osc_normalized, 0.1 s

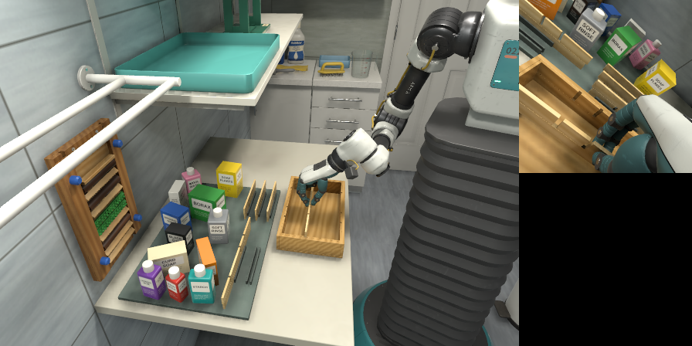R 280 -396 69, 1 -6 -100, 41 -91 6, 0, tips 15 38 124, 23 54 125, 7 53 125, -10 43 56, -22 42 51. Base. Camera 1049 -59 696, -70 -47 -54, -54 84 -2

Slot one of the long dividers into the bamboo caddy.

[0.004, 0.005, 0.001, 0.000, 0.000, 0.000, 1.00, 0.006, 0.044, -0.025, -0.006, -0.025, -0.013, 0.000, -0.025, -0.013, 0.000, 0.000, 0.000, 0.000, 0.000, 0.000, 0.000, 0.000, 0.000]
